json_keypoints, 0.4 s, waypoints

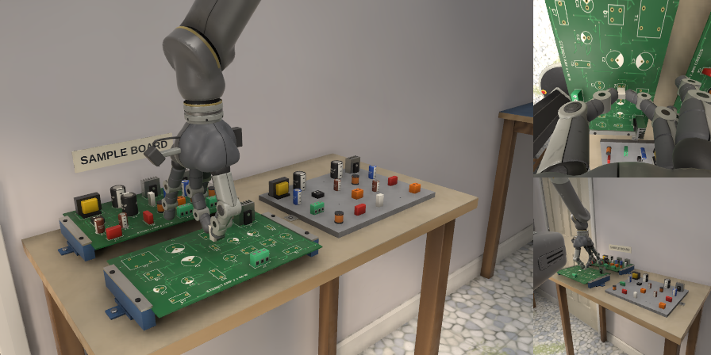R 641 -12 70, -1 -1 -100, 77 -64 0, 9, tips 0 -18 175, 30 96 176, 0 14 178, -30 95 176. Base. Camera 395 658 404, 21 -92 -34, -98 -21 -2
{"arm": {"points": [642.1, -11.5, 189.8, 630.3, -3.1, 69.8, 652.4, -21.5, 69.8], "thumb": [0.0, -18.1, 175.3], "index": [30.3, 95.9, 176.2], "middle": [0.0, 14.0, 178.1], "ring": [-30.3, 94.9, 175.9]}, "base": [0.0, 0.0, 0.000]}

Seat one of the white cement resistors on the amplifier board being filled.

{"arm": {"points": [641.3, -12.2, 185.0, 633.9, -6.2, 65.0, 649.4, -18.9, 65.1], "thumb": [0.0, -11.0, 172.2], "index": [30.3, 95.5, 176.4], "middle": [0.0, 1.2, 172.4], "ring": [-30.3, 94.5, 176.1]}, "base": [-0.2, 0.0, 0.000]}
